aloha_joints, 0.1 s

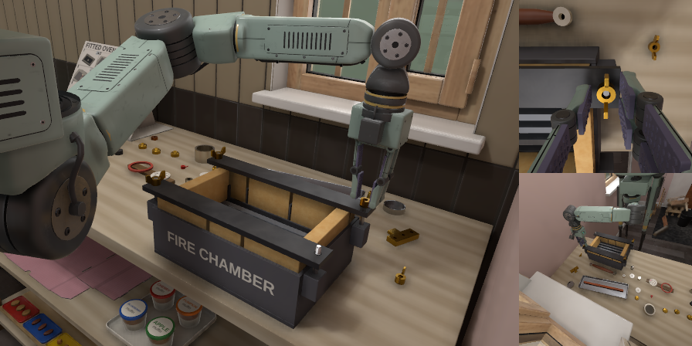R joints -26 111 84 98 69 93 -73, 678 -220 166, 0 0 -100, -1 -100 0, 26. Torso joints 612. Base. Camera 57 -407 463, 76 51 -41, 57 -82 6
[-0.448, 1.930, 1.466, 1.703, 1.203, 1.625, -1.273, 0.21, 0.612, 0.000, 0.000, 0.000]

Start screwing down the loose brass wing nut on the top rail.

[-0.434, 1.947, 1.452, 1.677, 1.186, 1.644, -1.270, 0.21, 0.612, 0.000, 0.000, 0.000]
